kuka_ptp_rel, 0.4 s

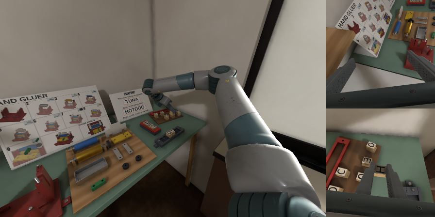R joints 123 47 -127 93 -103 103 127, 635 -530 94, 1 -68 -74, -100 -1 -1, 27. L joints 101 63 -54 87 -65 92 -25, 610 372 324, 42 -61 -67, -86 -50 -7, 128. Torso joints 457. Base. Head -38 25. Camera 127 -56 435, 71 -55 -43, -61 -79 0

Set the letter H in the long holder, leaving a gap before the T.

R: PTP_REL {A1 3.13, A2 4.68, A3 0.70, A4 17.80, A5 1.44, A6 3.84, A7 8.80}
R: GRIP(0.0)
L: PTP_REL {A1 -0.09, A2 0.02, A3 -0.02, A4 0.01, A5 -0.01, A6 -0.06, A7 -0.05}
